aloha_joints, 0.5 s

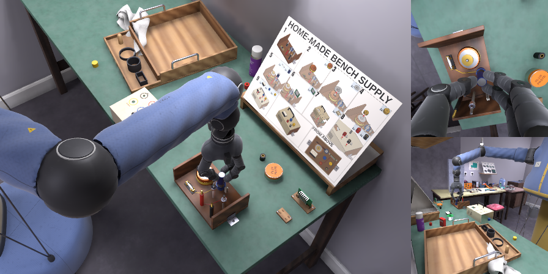R joints 99 45 -117 95 -70 4 133, 792 -358 83, -1 -2 -100, 100 10 -1, 9, tips 0 -15 176, 15 17 178, -15 16 178. Torso joints 738. Base. Camera 608 -993 1159, 13 58 -80, 98 -22 0
[1.732, 0.789, -2.040, 1.655, -1.228, 0.075, 2.326, 0.06, 0.000, -0.015, 0.176, 0.015, 0.017, 0.178, -0.015, 0.016, 0.178, 0.738, 0.000, 0.000, 0.000]

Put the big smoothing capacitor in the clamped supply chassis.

[1.723, 0.791, -2.040, 1.658, -1.219, 0.064, 2.326, 0.00, 0.000, -0.006, 0.172, 0.015, 0.008, 0.175, -0.015, 0.009, 0.175, 0.738, 0.000, 0.000, 0.000]
